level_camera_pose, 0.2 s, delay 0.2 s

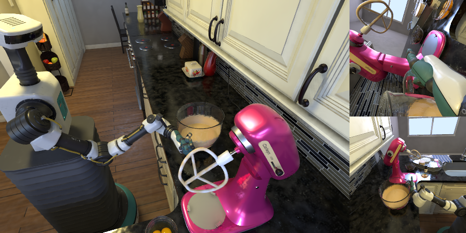R 102 582 561, 95 -24 -19, -12 28 -95, 0, tips 54 100 78, 20 38 63, 5 44 61, -12 49 69, -30 56 81. Camera 730, 0 62 79, 100 0 0
R525645390595476481488528405000t500500500i500500500m500500500r500500500l500500500

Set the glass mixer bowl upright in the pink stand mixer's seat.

R525638388594473478489539409000t501500500i503503495m500502496r500500497l500497498
